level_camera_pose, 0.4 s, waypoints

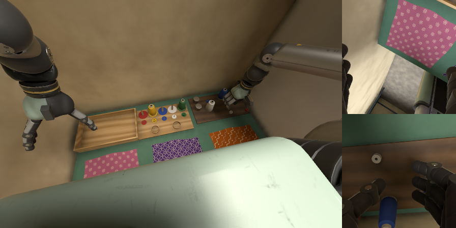R 365 563 398, -2 100 0, -98 -2 -21, 34, tips 0 -27 145, 23 25 146, 0 25 147, -23 25 146. L -336 343 130, -22 91 -36, 82 37 43, 126, tips 0 76 145, 23 -74 147, 0 -74 147, -23 -74 147. Base. Head -12 60. Camera 1491, 0 87 50, 100 0 0
R591641350498600500402498479034t500500500i500500500m500500500r500500500 L416586282478591464582537543126t500500500i500500500m500500500r500500500 B500500500 E500500

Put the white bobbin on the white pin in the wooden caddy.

R604654351499600501402499479034i500501500m500500501 L416586283
